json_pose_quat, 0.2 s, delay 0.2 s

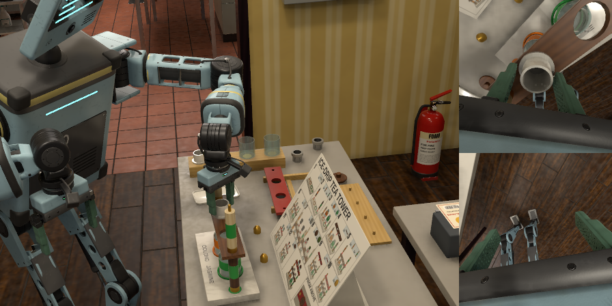R 420 -270 317, 0 0 -100, -10 -100 0, 110. L 495 156 177, 0 1 -100, -17 -98 -1, 54. Base. Camera 1336 -854 1055, -55 69 -48, 80 60 -6
{"right": {"position": [0.420, -0.270, 0.317], "rotation": [0.000, 0.999, -0.049, 0.000], "gripper": 0.110}, "left": {"position": [0.495, 0.156, 0.177], "rotation": [0.005, -0.996, 0.087, 0.001], "gripper": 0.054}, "base": [0.000, 0.000, 0.000]}

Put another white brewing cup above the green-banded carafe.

{"right": {"position": [0.419, -0.270, 0.317]}, "left": {"position": [0.495, 0.155, 0.207], "rotation": [-0.001, -0.996, 0.087, 0.003]}}
